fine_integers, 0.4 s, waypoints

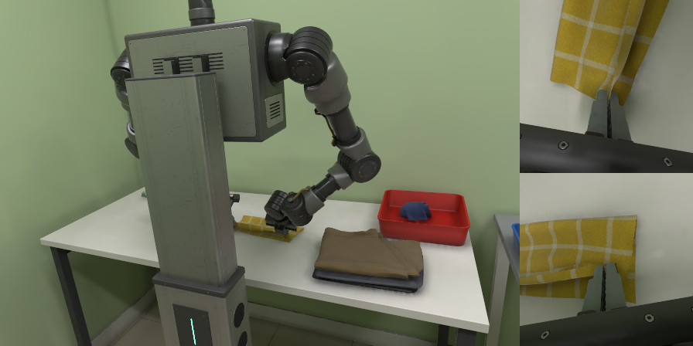R 340 -73 26, 61 15 -77, 7 -99 -14, 2. L 359 154 21, 45 -19 -87, -88 3 -47, 2. Base. Camera -789 -499 636, 87 39 -30, 39 -92 -8
33977,-7322,2618,-28208,-279,-9801,211,35932,15379,2124,-19330,20898,-6766,176,0,0,0

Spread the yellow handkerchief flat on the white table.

34416,-7312,3456,-28567,-734,-8666,424,36591,15314,3114,-19491,21015,-6639,39,10,0,0
